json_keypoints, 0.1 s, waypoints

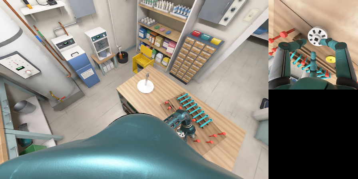R 254 -393 882, -3 -28 -96, 76 62 -21, 46, tips 0 -31 152, 27 15 152, -27 15 153. Base. Head 8 58. Camera 98 10 1693, 52 7 -85, 14 -99 0
{"arm": {"points": [258.3, -359.9, 996.9, 229.5, -413.8, 888.6, 279.1, -373.2, 875.0], "thumb": [0.0, -31.4, 152.5], "index": [26.8, 15.5, 152.0], "middle": [-26.8, 15.5, 152.7]}, "base": [0.0, 0.0, 0.000], "head": [0.137, 1.014]}

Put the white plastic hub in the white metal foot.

{"arm": {"points": [257.7, -383.3, 992.2, 239.4, -424.8, 876.2, 269.9, -366.4, 869.5], "thumb": [0.0, -31.8, 152.4], "index": [27.2, 15.5, 152.1], "middle": [-27.3, 15.5, 152.8]}, "base": [-0.1, 0.0, 0.001]}
